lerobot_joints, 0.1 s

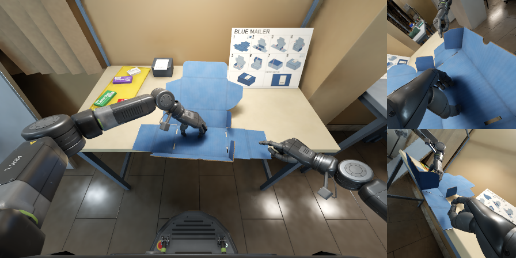R joints -29 63 11 112 126 -28 -76, 380 -317 804, 37 35 -86, 63 58 51, 0, tips 33 78 94, 29 110 121, 5 40 64, -10 38 59, -22 38 54. L joints 72 26 -82 83 95 -56 -43, 478 3 797, 1 0 -100, 3 100 0, 53, tips 14 -12 125, 21 -77 125, 4 -83 125, -12 -82 122, -27 -84 109. Torso joints 255. Base. Head 0 49. Camera 103 -2 1335, 60 0 -80, 0 -100 0
{"right_j1.pos": -29.1, "right_j2.pos": 62.8, "right_j3.pos": 10.5, "right_j4.pos": 112.0, "right_j5.pos": 126.3, "right_j6.pos": -27.7, "right_j7.pos": -76.0, "right_grip.pos": 0, "right_thumb_x.pos": 32.9, "right_thumb_y.pos": 78.2, "right_thumb_z.pos": 94.2, "right_index_x.pos": 28.8, "right_index_y.pos": 109.8, "right_index_z.pos": 120.9, "right_middle_x.pos": 5.2, "right_middle_y.pos": 40.0, "right_middle_z.pos": 63.9, "right_ring_x.pos": -9.5, "right_ring_y.pos": 37.9, "right_ring_z.pos": 58.6, "right_little_x.pos": -21.6, "right_little_y.pos": 37.8, "right_little_z.pos": 54.1, "left_j1.pos": 72.4, "left_j2.pos": 26.1, "left_j3.pos": -82.4, "left_j4.pos": 83.4, "left_j5.pos": 94.8, "left_j6.pos": -56.0, "left_j7.pos": -43.2, "left_grip.pos": 55, "left_thumb_x.pos": 14.4, "left_thumb_y.pos": -12.2, "left_thumb_z.pos": 124.5, "left_index_x.pos": 20.9, "left_index_y.pos": -77.1, "left_index_z.pos": 124.8, "left_middle_x.pos": 3.7, "left_middle_y.pos": -83.1, "left_middle_z.pos": 124.9, "left_ring_x.pos": -12.4, "left_ring_y.pos": -82.1, "left_ring_z.pos": 121.7, "left_little_x.pos": -27.4, "left_little_y.pos": -84.1, "left_little_z.pos": 109.3, "t1.pos": 254.5, "forward.pos": 0.0, "left.pos": 0.0, "turn_left.pos": 0.0, "pan.pos": 0.0, "tilt.pos": 48.8}

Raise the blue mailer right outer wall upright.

{"right_j1.pos": -37.1, "right_j2.pos": 48.0, "right_j3.pos": 20.1, "right_j4.pos": 110.9, "right_j5.pos": 128.1, "right_j6.pos": -37.4, "right_j7.pos": -88.1, "right_grip.pos": 0, "right_thumb_x.pos": 32.9, "right_thumb_y.pos": 78.2, "right_thumb_z.pos": 94.2, "right_index_x.pos": 28.8, "right_index_y.pos": 109.6, "right_index_z.pos": 121.0, "right_middle_x.pos": 5.2, "right_middle_y.pos": 40.0, "right_middle_z.pos": 63.8, "right_ring_x.pos": -9.5, "right_ring_y.pos": 37.9, "right_ring_z.pos": 58.4, "right_little_x.pos": -21.3, "right_little_y.pos": 37.8, "right_little_z.pos": 54.1, "left_j1.pos": 71.2, "left_j2.pos": 26.2, "left_j3.pos": -82.6, "left_j4.pos": 82.8, "left_j5.pos": 95.0, "left_j6.pos": -55.3, "left_j7.pos": -44.6, "left_grip.pos": 40, "left_thumb_x.pos": 15.1, "left_thumb_y.pos": -18.6, "left_thumb_z.pos": 124.5, "left_index_x.pos": 21.0, "left_index_y.pos": -81.1, "left_index_z.pos": 125.6, "left_middle_x.pos": 4.7, "left_middle_y.pos": -82.1, "left_middle_z.pos": 126.0, "left_ring_x.pos": -12.4, "left_ring_y.pos": -82.2, "left_ring_z.pos": 121.7, "left_little_x.pos": -27.3, "left_little_y.pos": -84.2, "left_little_z.pos": 109.3, "t1.pos": 254.0, "forward.pos": -0.1, "left.pos": -0.1, "turn_left.pos": 0.0, "pan.pos": 0.0, "tilt.pos": 48.8}
